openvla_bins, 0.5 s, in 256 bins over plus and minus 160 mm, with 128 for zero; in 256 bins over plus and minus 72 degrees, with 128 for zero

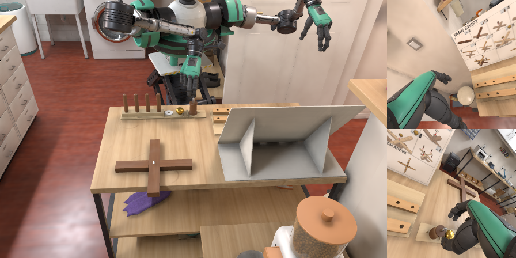R 3 -156 1260, -3 80 60, -23 58 -78, 49, tips 15 15 124, 23 78 125, 6 79 125, -10 41 66, -21 39 59. L 471 -344 1230, -3 80 61, -42 -56 71, 96, tips 15 12 123, 23 -106 124, 6 -106 125, -10 -40 66, -22 -39 60. Base. Camera 757, 3 -80 -61

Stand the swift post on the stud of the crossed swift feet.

126 160 153 128 128 128 102 129 135 127 128 124 127 128 124 127 128 128 128 128 128 128 128 128 128 128 128 128 255 128 128 128 128 128 128 128 128 128 128 128 128 128 128 128 128 128 128
